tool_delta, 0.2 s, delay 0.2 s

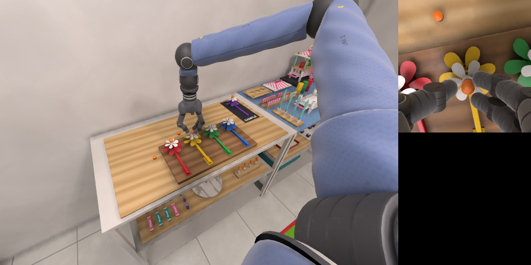R -41 543 641, 0 100 0, 96 0 27, 17, tips 0 -21 177, 15 19 178, -15 19 179. Base. Head -28 41. Camera 660, 0 66 75, 100 0 0

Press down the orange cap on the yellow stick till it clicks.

R499519484500500500499t500500500i500500500m500500500 B500500500
